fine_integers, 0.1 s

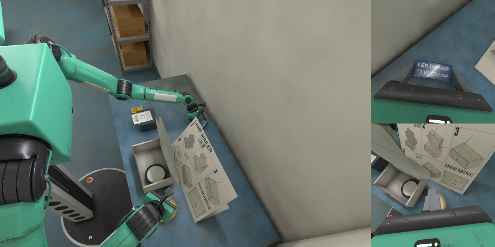R 443 -290 240, 50 45 -74, 66 -75 -1, 0. L 771 155 20, 43 -49 -76, -75 -66 0, 89. Base. Camera 384 -505 1039, 22 55 -81, 96 -28 8
44280,-29035,23951,-25344,-9537,-9754,0,77114,15453,2002,24653,-11226,9061,8894,0,0,0

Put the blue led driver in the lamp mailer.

44287,-29014,23952,-25351,-9543,-9754,0,76984,15534,3482,24657,-11228,9086,7800,1,2,-3
